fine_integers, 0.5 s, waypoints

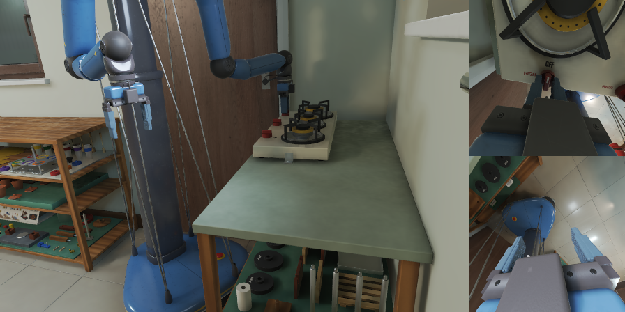R 215 -220 175, 0 0 -100, 0 -100 0, 94. L 130 566 80, 0 0 -100, 47 -88 0, 22. Base. Camera 1084 -612 384, -71 63 -32, 68 73 -7
21506,-21989,17500,31415,-1,-6,9400,12979,56604,7984,-30455,-7643,7,2164,0,0,0

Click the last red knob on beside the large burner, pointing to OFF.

21501,-21978,17502,31415,-1,-4,9400,8528,54229,13138,-30462,-7645,11,2164,-4,13,0
